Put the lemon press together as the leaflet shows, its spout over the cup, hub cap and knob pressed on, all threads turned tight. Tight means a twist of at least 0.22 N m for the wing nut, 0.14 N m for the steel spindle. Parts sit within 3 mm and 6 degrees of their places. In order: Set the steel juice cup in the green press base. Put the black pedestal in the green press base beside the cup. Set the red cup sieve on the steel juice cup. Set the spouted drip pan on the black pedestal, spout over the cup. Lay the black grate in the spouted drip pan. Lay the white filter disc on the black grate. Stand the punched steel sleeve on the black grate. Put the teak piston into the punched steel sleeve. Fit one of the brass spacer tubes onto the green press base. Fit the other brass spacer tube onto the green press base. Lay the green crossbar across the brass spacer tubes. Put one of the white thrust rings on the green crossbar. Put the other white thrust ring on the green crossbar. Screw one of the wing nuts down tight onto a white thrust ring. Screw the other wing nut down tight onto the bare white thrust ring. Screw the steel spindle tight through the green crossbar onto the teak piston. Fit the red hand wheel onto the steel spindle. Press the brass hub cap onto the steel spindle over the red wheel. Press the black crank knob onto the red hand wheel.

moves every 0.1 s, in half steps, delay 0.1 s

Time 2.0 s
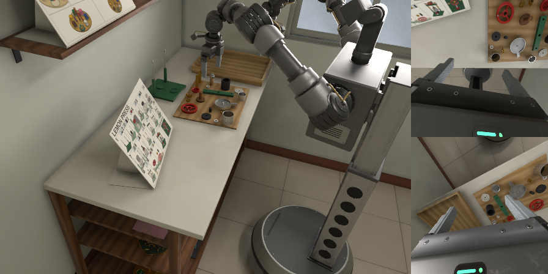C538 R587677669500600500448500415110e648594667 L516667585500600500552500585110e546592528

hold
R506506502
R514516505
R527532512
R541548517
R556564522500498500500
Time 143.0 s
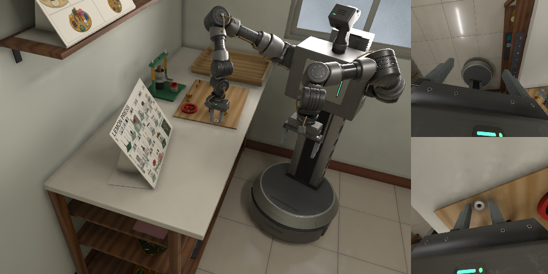C538 R527746601500600500409500541038e521630643 L596693488500600500421500561110e656618512

R500500500
hold
R500500500500500500462
hold
hold
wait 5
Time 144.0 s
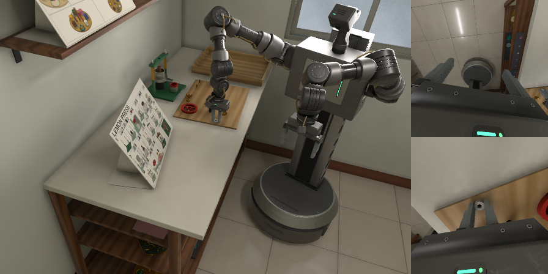C538 R527746601500600500409500541021e521630643 L596693488500600500421500561110e656618512

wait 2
R500492502
R498480502
R492464507
R483452513
R470442522
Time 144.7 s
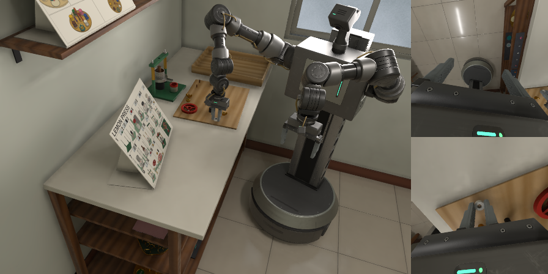C538 R527742602500600500409500541021e522628645 L596693488500600500421500561110e656618512

R454436531
R441436540
R429442549
R422448554
R420450556
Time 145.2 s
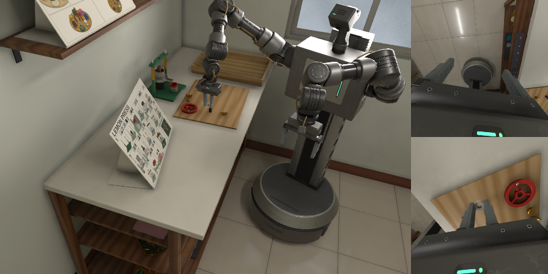C538 R512725612500600499409501541021e527621664 L596693488500600500421500561110e656618512

R418450556
R420450556502498502500
R420450556
R420450556
R418448556
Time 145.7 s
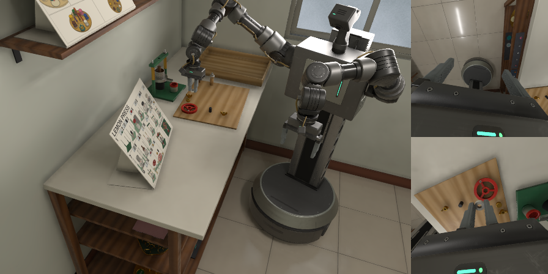C538 R494714624500600500408500540021e530618670 L596693488500600500421500561110e656618512

R418450556
R418448556
R420450556
R420450556
R418450556
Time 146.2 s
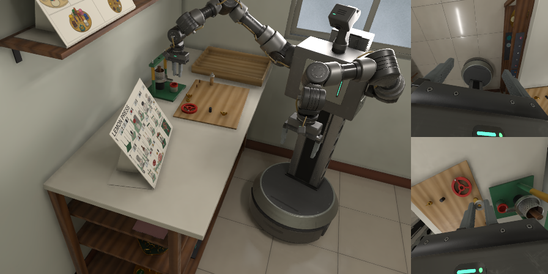C538 R473701639500600500408500540021e531616666 L596693488500600500421500561110e656618512

R418452556
R418456556
R420460554
R424466552500498502500
R435476543
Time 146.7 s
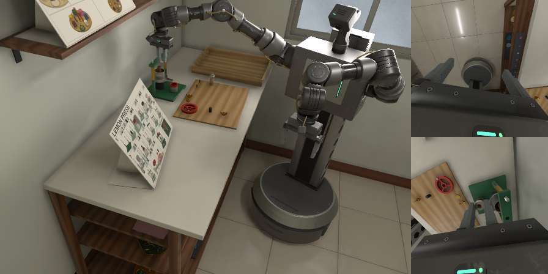C538 R451688654500600500408500540021e522629649 L596693488500600500421500561110e656618512

R450488536
R466494527500500500500
R479498518
R491500509
hold
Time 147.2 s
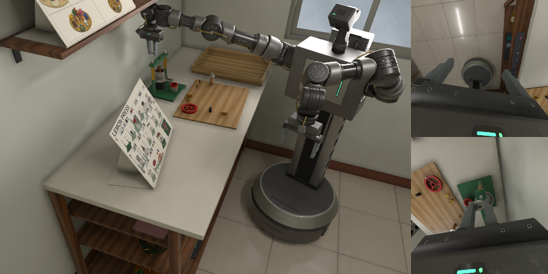C538 R441685661500600500408500538021e515644652 L596693488500600500421500561110e656618512

hold
hold
hold
hold
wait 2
R500518500e504484502
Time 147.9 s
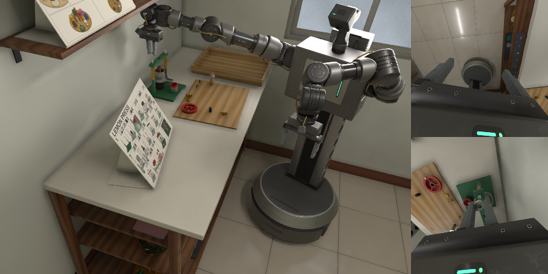C538 R441685661500600500408500539021e515644652 L596693488500600500421500561110e656618512

R498536500e506478504
R500538500e504482502
R500530500e502486504
R500520500e502490504
R500514500e500494506
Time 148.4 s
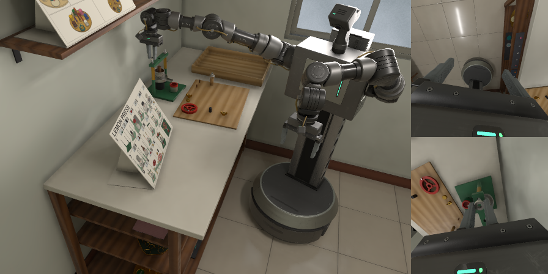C538 R440693661500600500408500539021e517641652 L596693488500600500421500561110e656618512

R500518500e502496504
R500524500
R500522500
R500514500
hold
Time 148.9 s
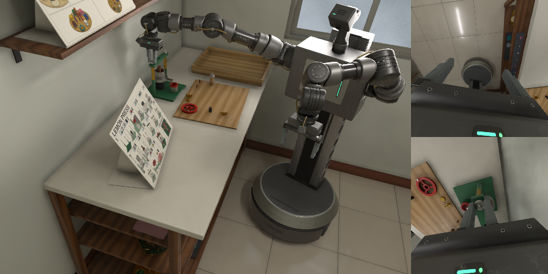C538 R440698661500600500408500539021e517640653 L596693488500600500421500561110e656618512

hold
hold
R500500500500500500510
hold
hold
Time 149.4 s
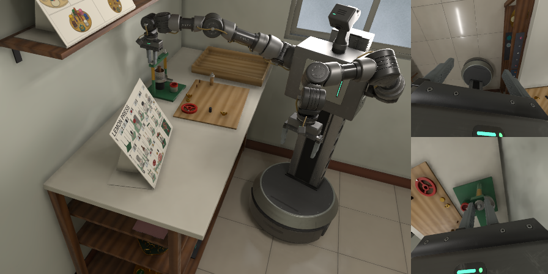C538 R440698661500600500408500539031e517640653 L596693488500600500421500561110e656618512

hold
R500490500
R500476500
R502466500
R502464500
R506472500500504500500
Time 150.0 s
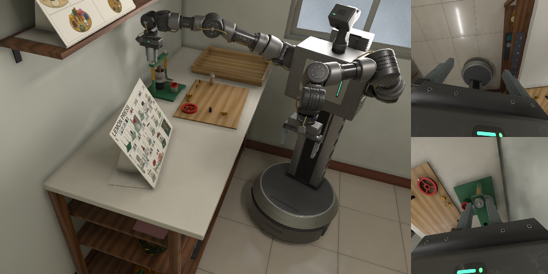C538 R440695661500600500408500539031e517640653 L596693488500600500421500561110e656618512

R512486499500508500500
R524496496500514500500
R538500497500522500500
R550500498500530500500
R562500498500536500500
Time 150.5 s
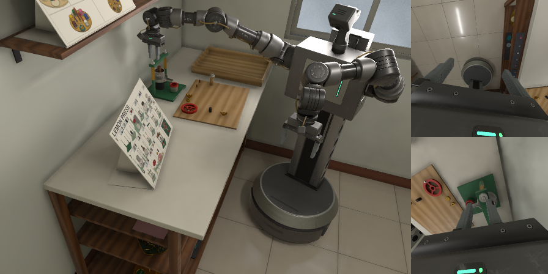C538 R446691661500600500413500550031e522627654 L596693488500600500421500561110e656618512

R566506497500538500500
R564512495502540498500
R558522496502540498496
R552532496500540498500
R548540497500540500500e512500561
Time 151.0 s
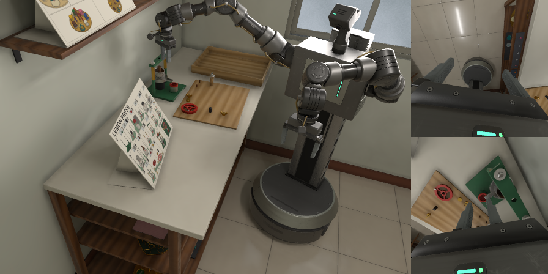C538 R461695660500600500435500576031e531615665 L596693488500600500421500561110e656618512

R546546497500540500500e506510562
R544550497500540498500
R542554497500542498500
R542554497500542500500
R542554497500540500500
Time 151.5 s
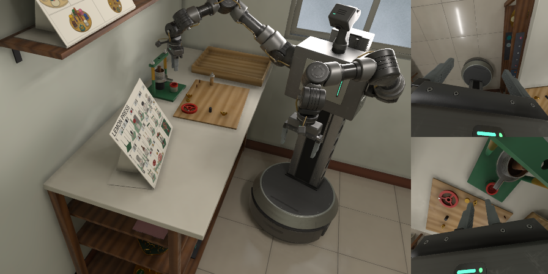C538 R471706659500600500463500593027e532618677 L596693488500600500421500561110e656618512

R542554499500540500500
R542554499500540500500
R542554497500540500500
R542556497500540498500
R540558497500538498500
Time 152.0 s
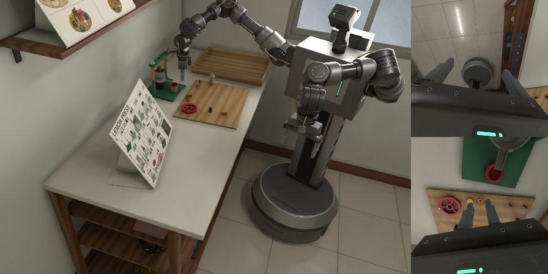C538 R483721659500600500501500600027e532629691 L596693488500600500421500561110e656618512

R534556498500534500500
R528550498500526500500
R520542499500518500500
R512534499500512500500
R506524500
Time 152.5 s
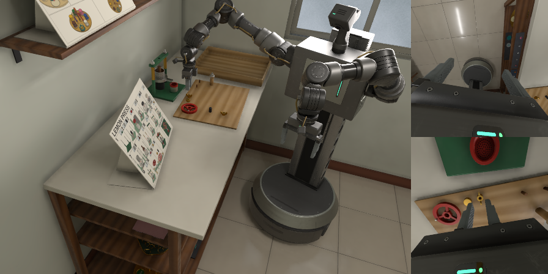C538 R489733658500600500524500597027e531636696 L596693488500600500421500561110e656618512

R502512500
hold
hold
hold
R500500500
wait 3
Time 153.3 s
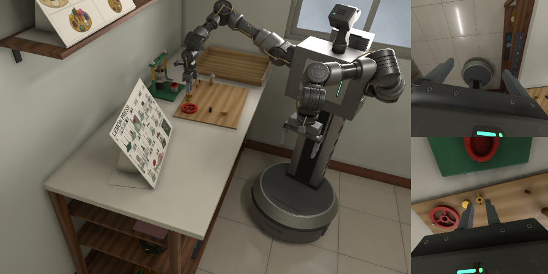C538 R490736658500600500527500596027e530639696 L596693488500600500421500561110e656618512

R502518500
R500534500
R500542502
R498536500
R502524500
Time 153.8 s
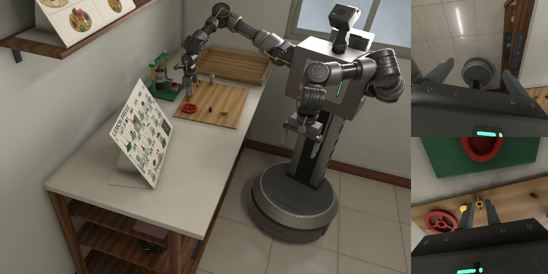C538 R490743658500600500526500596027e529642696 L596693488500600500421500561110e656618512

R502512500
hold
hold
R500500500
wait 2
R500500500500500500473
hold
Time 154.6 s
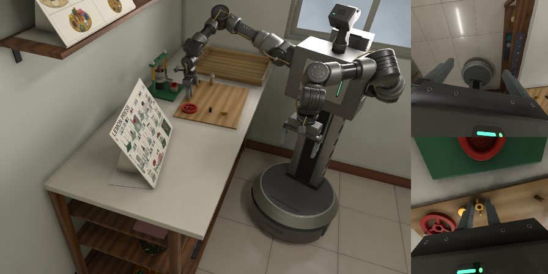C538 R490745658500600500526500596027e528645696 L596693488500600500421500561110e656618512

hold
hold
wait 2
R502494500
R502484500
R500474500
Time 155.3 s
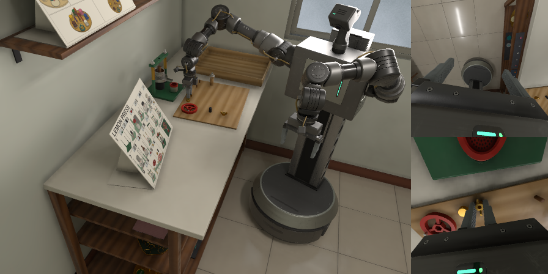C538 R490745658500600500527500596017e528645696 L596693488500600500421500561110e656618512

R500466500
R500462500
R502462500
R500468500
R500480500
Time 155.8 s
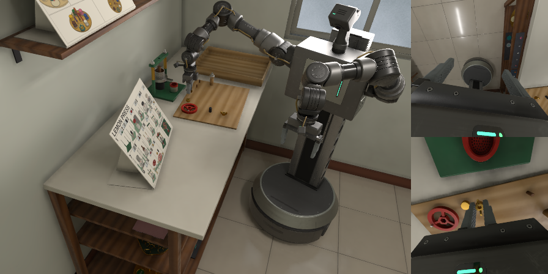C538 R490737658500600500527500596017e530639697 L596693488500600500421500561110e656618512

R500492500500492500500
R500496500500478500500
R500498500500454500500
R500498500500430500500
R502500500500416500500
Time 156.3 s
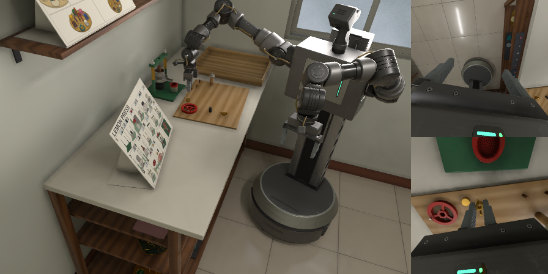C538 R490735658500600500505500600017e531636695 L596693488500600500421500561110e656618512

R502500500500410500500
R500500500498408500500
R500500500498408500500
R500498500500420500500
R500498498500440500500
